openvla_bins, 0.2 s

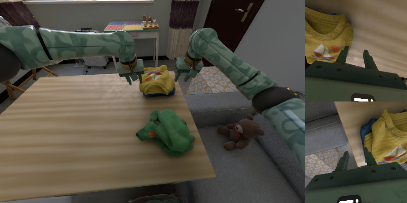R 152 -121 546, -11 44 89, -99 2 -13, 45. L -90 -105 532, 5 42 91, -99 12 -1, 45. Base. Head -6 49. Camera 410, 0 -66 -75

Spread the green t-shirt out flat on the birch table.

132 121 112 128 128 128 103 123 123 112 128 128 128 105 128 128 128 128 128
